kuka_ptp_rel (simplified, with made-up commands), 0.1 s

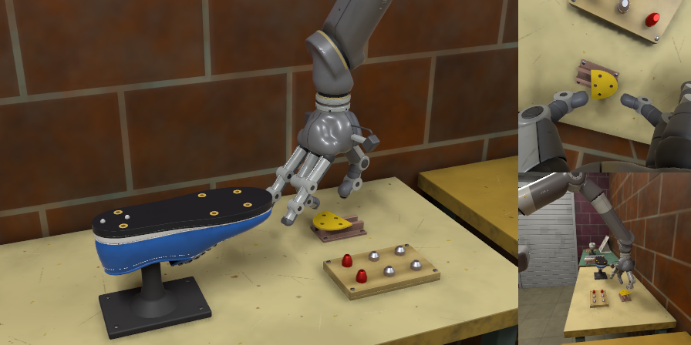R joints 2 52 -6 91 -4 43 -109, 657 -58 72, 0 0 -100, 5 100 0, 53, tips 0 -39 162, 30 124 157, 0 37 164, -30 124 157. Torso joints 827. Base. Camera -113 767 626, 70 -59 -41, -65 -76 -1

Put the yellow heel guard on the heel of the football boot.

PTP_REL {A1 0.13, A2 0.88, A3 0.16, A4 -0.30, A5 0.17, A6 -0.69, A7 0.20}
